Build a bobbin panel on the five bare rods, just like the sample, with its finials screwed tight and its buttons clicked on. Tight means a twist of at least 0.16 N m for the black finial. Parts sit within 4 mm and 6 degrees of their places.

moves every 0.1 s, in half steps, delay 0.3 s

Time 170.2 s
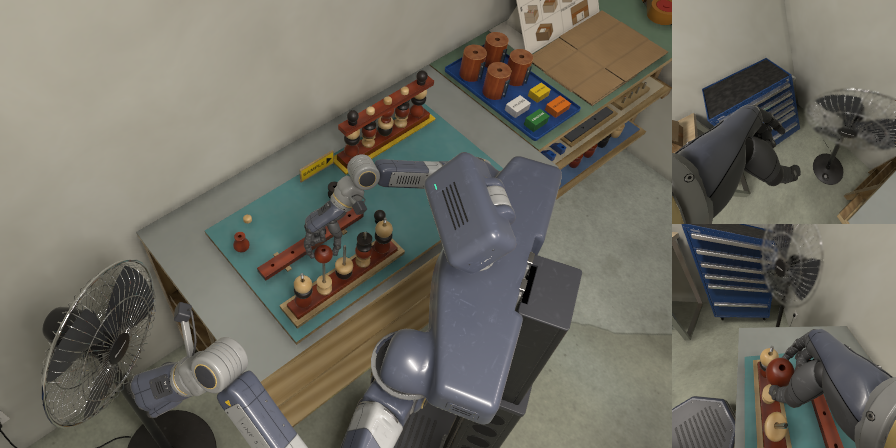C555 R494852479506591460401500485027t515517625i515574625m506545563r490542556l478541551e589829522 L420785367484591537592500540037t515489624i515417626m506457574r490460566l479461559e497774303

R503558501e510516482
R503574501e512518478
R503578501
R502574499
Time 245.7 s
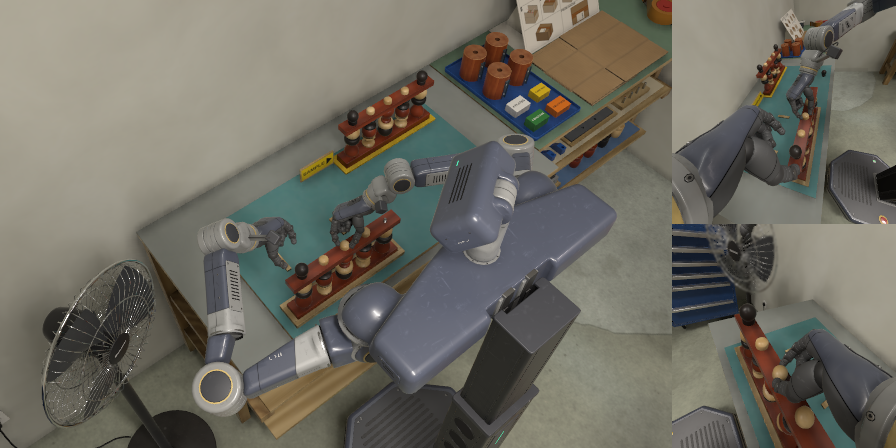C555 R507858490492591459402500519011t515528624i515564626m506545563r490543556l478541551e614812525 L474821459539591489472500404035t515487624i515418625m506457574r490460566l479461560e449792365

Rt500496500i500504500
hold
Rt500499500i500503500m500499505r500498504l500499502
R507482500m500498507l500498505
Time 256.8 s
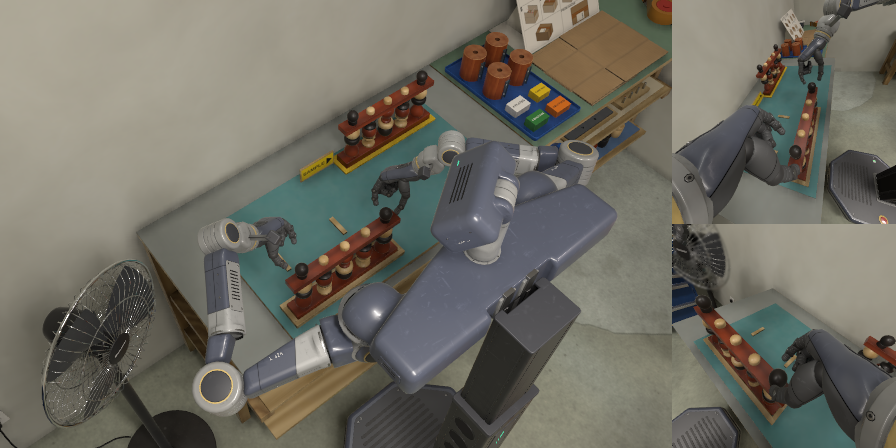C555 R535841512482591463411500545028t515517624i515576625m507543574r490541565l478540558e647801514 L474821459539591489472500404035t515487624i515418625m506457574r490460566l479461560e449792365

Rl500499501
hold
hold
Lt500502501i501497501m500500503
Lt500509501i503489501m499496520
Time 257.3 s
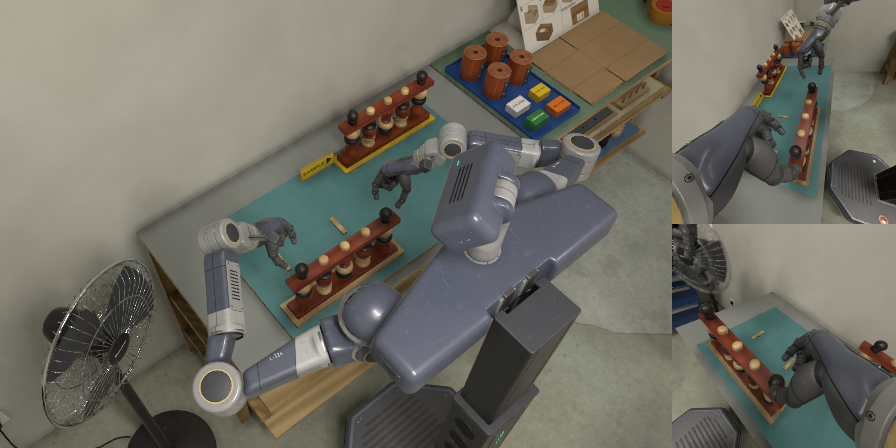C555 R535838512482591463411500545028t515517624i515576625m507543574r490540566l478539560e646799514 L474821459539591489472500404035t515488624i515418625m506457574r490460566l479461560e449792365

Lt500518500i505484500m498478540
Lt500521498i506481498m499453545
Lt500516498i506487498m500450529
Lm502462508
Lm502478500
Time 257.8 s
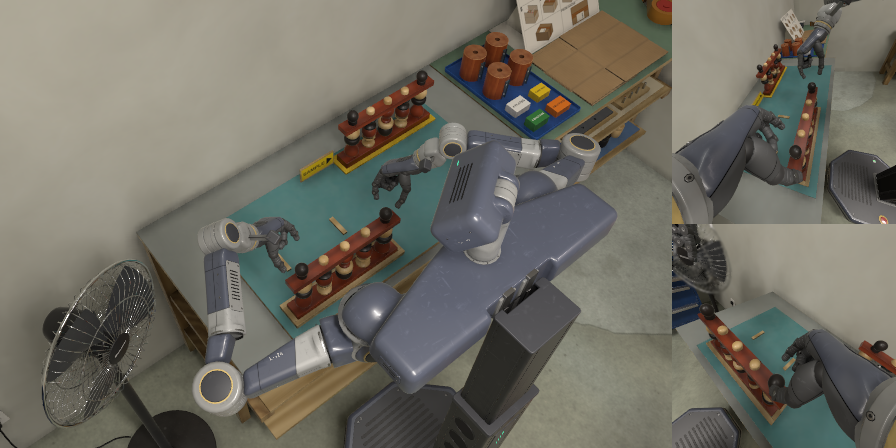C555 R535838512482591463411500545028t515517624i515576625m507543574r490540566l478539560e646799514 L474821459539591489472500404071t515504625i520401626m504436616r490460566l479461560e449792365

hold
Lm500495500
Ri500502500m500500501
Rt500493501i502509501m499501512
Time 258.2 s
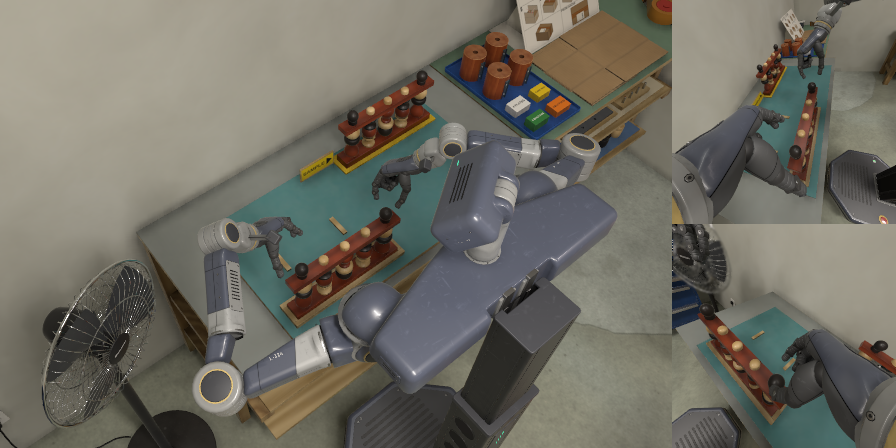C555 R535838512482591463411500545028t515517624i515576625m507543574r490540566l478539560e646799514 L474821459539591489472500404096t515513623i524395624m507394625r490460566l479461560e449792365

Rt500483501i505519501m498513534
Rt500476500i506521500m499544547
Rt501478498i506519498m501557536
Ri504511498m502541515
Rm501525501
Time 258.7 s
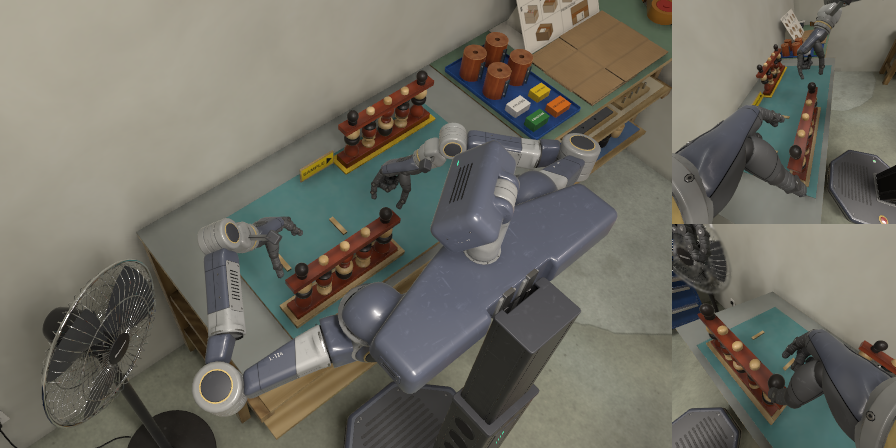C555 R535838512482591463411500545050t515505625i518591627m505549600r490540566l478539560e646799514 L474821459539591489472500404096t515513623i524395624m506393625r490460566l479461560e449792365

hold
Rt500499500
R502498499500498500500
R502500499503494498500 L503504501498496501500
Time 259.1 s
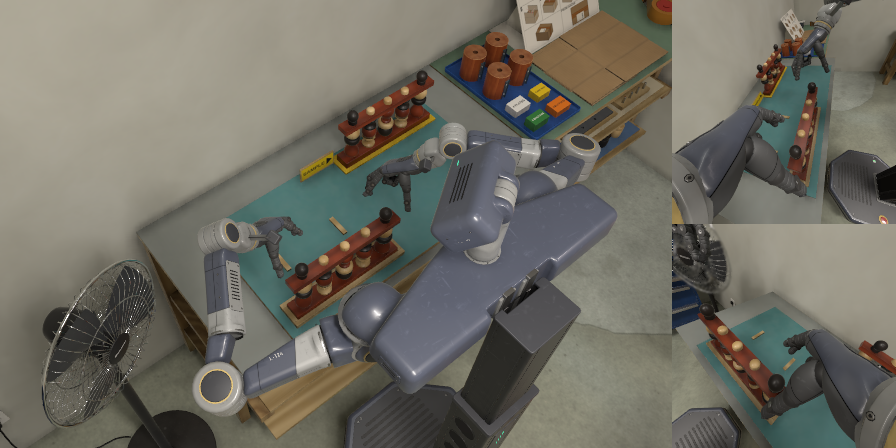C555 R535838512482591463411500545096t515488623i523604625m506603625r490540566l478539560e646799514 L474821459539591489472500404096t515513623i524395624m506393625r490460566l479461560e449792365

R499500498505490497500t500505501i501495500m500494500 L504508502496492505500t500490502i500505501m500505500
R499500498508484495500t500514501i501488500m500487500 L507510503493488507500t500483502i500512501m500512500
R499502498509480492500t500514501i500490500m500487500 L508514505491486508500i500513500m500512500
R498502497511478491500t500511501i500494499m500487501 L509518506492484510500t500490500i500511500m500512500
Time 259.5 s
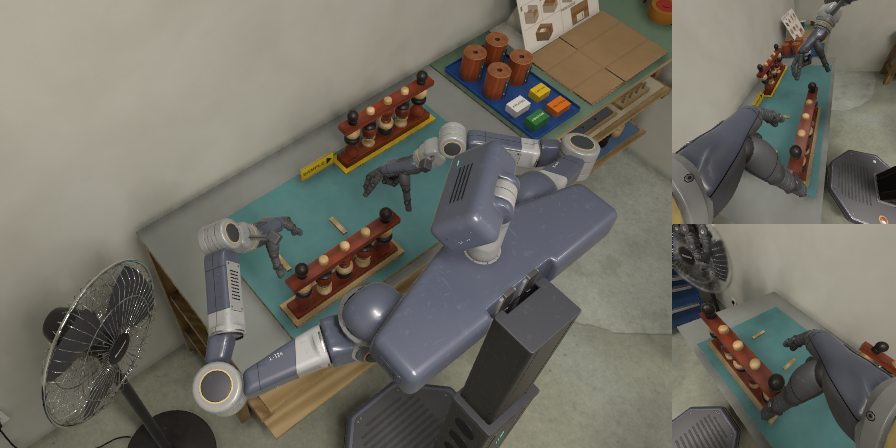C555 R535839512485592464409501541096t515488623i523602625m506605625r490540566l478539560e645799515 L474822460538592489475499403096t515510623i523396625m506395625r490460566l479461560e449791365

R498502497511478491500i500491499m500487500 L507518507490482511500t500491499i500511500m500512500
R500500496511478491500t499504498i500489499m500488500 L509518506489482509500t500490499i500512500m500512500
R500502496511478491500t500509500i500489500m500489500 L509518506489482509500t500490500i500511500m500512500
R500502496511478491500t500510500i500495500m500495500e472478520 L507518507490482511500t500496500i500505500m500505500e494464516
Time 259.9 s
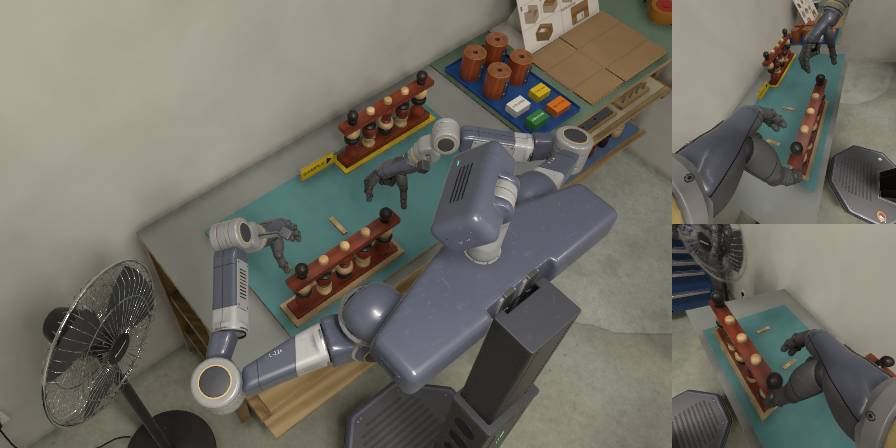C555 R535839512495595469404504528072t516503625i524591626m506590625r490540566l478539560e640796519 L475825461534593487486491401070t515494625i523411625m506409625r490460566l479461560e448787366

R498502497511478491500t500510500i500495500m500496500 L507518507490482511500t500497500i500503500m500505500
R498502497511476491500t500502500i500497500l501500499 L509518506490482511500t501500500m500501500
R500502496511476491500t500501500m500499500l501500500 L509518506490482511500t501494499i500505499m500504499r500500498l500500498
R500502496511478491500t500501500m500499500 L507518507490482511500t500498500i500502500m500501500r499500500l500501500
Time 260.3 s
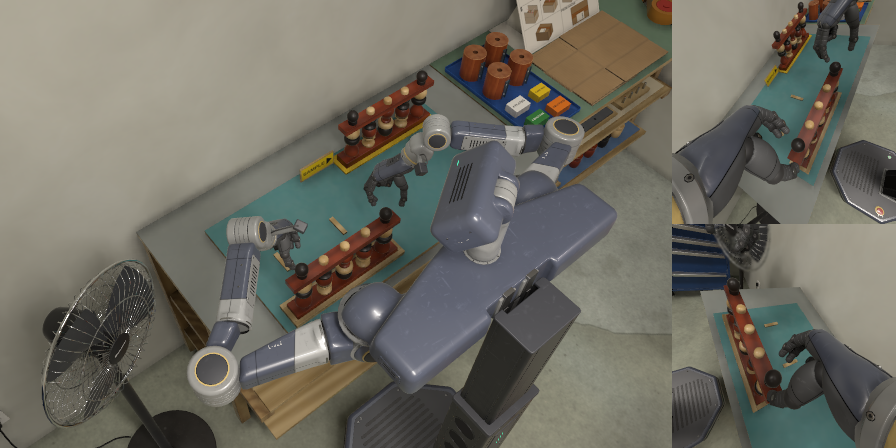C555 R535840512507597477401509511051t515512625i524579625m506578625r490540566l478539560e635792524 L476830463529594483501482402048t515485624i523422626m506421625r490460566l479461560e447779370

R500502496511478491500t500507499i500497500m500497499r500500499l500501499 L509520506490482511500t500491499i500504499m500505499r500500498l500500498
R500502496511478491500t500502500i500499500m500499500r501500500l500501500 L509520506489480509500t499502501i500498501m500500501r500500501l500500501
R500504496511478491500t500501500m500501500r500500501 L507518507489482509500i500498500
R500504496511476491500i500501500r500500501l500500501e470478512 L507520507490482511500
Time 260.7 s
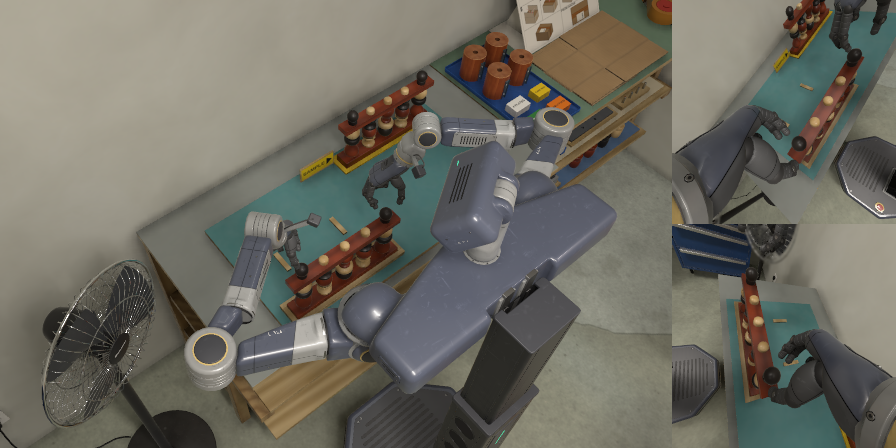C555 R535841511517598487402517495046t515515625i524577625m506576625r490540566l479539560e628789527 L477834465524595480516475404041t515481624i523426625m506424625r490460565l479461559e446773376

R500504496511476491500 L509520506490482511500e496494545
R500504496511478491500 L509518506489484509500e494514546
R500504496509480492500 L506516506491486508500
R500504496508484495500 L505514504494488506500
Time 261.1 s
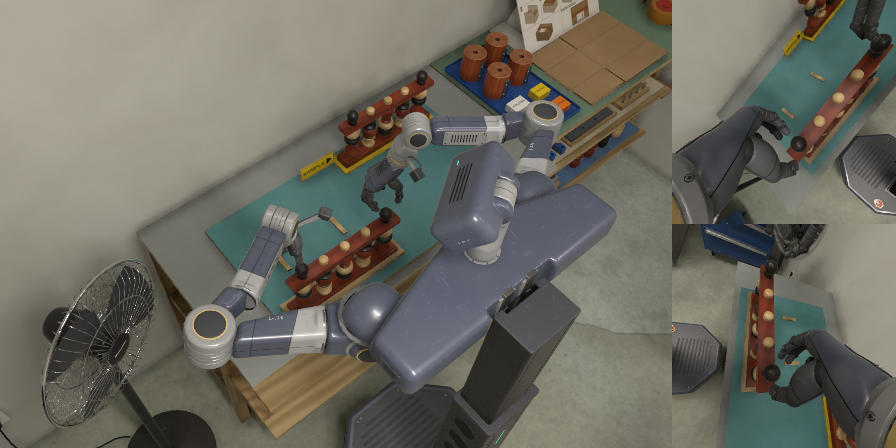C555 R534842511525597499405525479043t515518625i524576625m506576625r490540566l479540560e622785529 L479839467519595475532470410044t515483625i523424625m506424626r490460566l479461560e445770385

R501504497507488496500 L506510501496492505500
R502502496505490497500 L504506500498496504500
R502502496503494498500 L503506501498496504500
R501504497 L502506499
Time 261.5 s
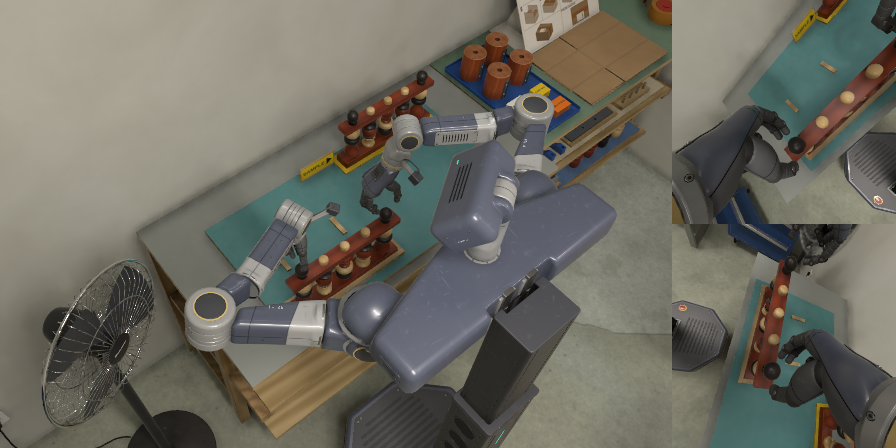C555 R534843511530595510411532468044t515518625i524576625m506576625r490540566l478539560e617783531 L480842468517594471542466416044t515483625i523424625m506424626r490460566l479461560e444771392

R501504497502498499500 L502504499
hold
hold
hold
